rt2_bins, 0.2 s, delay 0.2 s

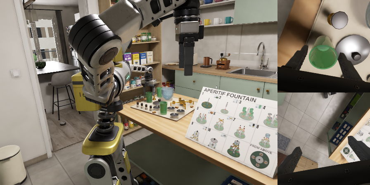R 330 -289 462, 0 0 -100, 0 100 0, 110. L 175 691 78, 0 0 -100, 90 -43 0, 72. Base. Camera 251 -840 555, -10 95 -29, 99 9 -5

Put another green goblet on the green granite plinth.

0 128 128 128 128 128 128 0 128 127 128 128 128 128 131 128 128 128
